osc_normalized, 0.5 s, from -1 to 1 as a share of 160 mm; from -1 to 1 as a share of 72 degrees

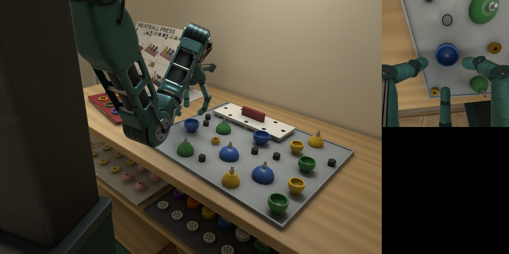R 474 -36 91, 0 0 -100, -88 -48 0, 62, tips 0 -40 152, 34 20 153, -34 19 153. Base. Camera -317 -308 468, 84 28 -47, 33 -94 3

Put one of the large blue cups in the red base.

[0.040, -0.052, -0.089, 0.004, 0.003, -0.027, 0.16, 0.000, 0.000, 0.000, 0.000, 0.000, 0.000, 0.000, 0.000, 0.000, 0.000, 0.000, 0.000]
